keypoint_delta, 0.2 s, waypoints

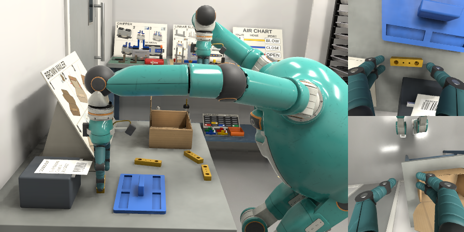R 115 277 1433, 0 100 0, -2 0 -100, 41, tips 0 -30 145, 12 29 146, -12 29 146. L -158 419 885, 1 100 1, 14 1 -99, 89, tips 0 53 146, 12 -53 147, -12 -53 147. Base. Camera 451, 1 28 96, 100 -5 0

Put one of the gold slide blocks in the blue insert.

R500500500500500504500500495t500500500i500500500m500500500 L500513500497500517503500483t500491500i500512500m500512500
